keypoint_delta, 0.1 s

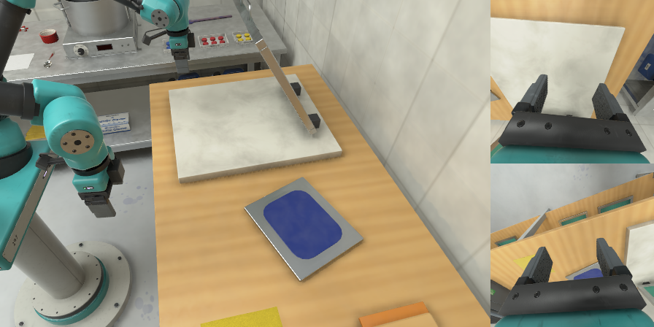R -292 551 421, 1 100 1, -8 -1 100, 75. L -209 566 988, 2 100 -2, -10 2 100, 76. Camera 784, 0 73 68, 100 0 0

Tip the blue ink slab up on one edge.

R526513506503502549508498469 L504514487515504462517493505
